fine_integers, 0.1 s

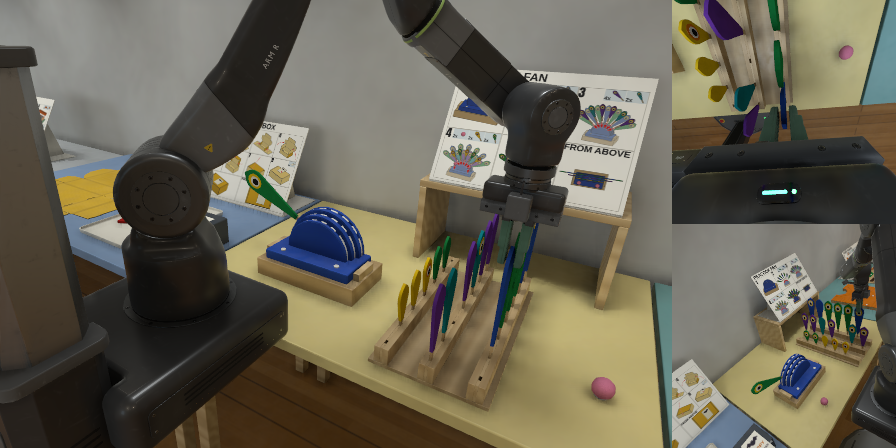R 360 -419 239, -1 0 -100, 0 -100 0, 14. Base. Camera -319 -504 557, 79 47 -40, 53 -85 3
35988,-41901,23892,-31394,-56,101,1392,0,0,0

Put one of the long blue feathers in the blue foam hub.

35994,-41907,23894,-31403,-57,81,0,1,6,0
